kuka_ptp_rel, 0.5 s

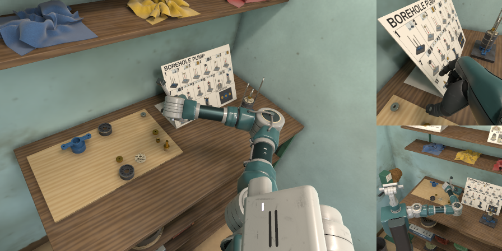R joints 102 103 -103 107 -143 92 -38, 362 -662 152, 47 -35 -81, -60 -80 1, 46, tips 15 5 125, 15 89 126, 6 44 74, -10 40 66, -22 40 59. Torso joints 720. Base. Camera 226 129 886, 4 -69 -72, -98 -18 12

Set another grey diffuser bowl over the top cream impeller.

PTP_REL {A1 -6.20, A2 -17.71, A3 -3.08, A4 -7.74, A5 1.44, A6 -1.47, A7 13.32}
GRIP(45.7)
